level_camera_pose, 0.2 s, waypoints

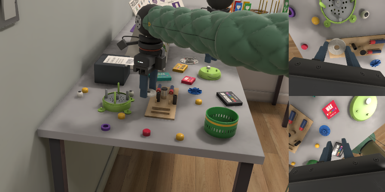R 247 355 1019, 0 100 0, 72 0 70, 28. L 29 402 841, 0 100 0, 47 0 88, 48. Camera 474, 2 45 89, 100 -4 0
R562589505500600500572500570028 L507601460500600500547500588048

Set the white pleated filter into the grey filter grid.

L495596464500600500552500585043
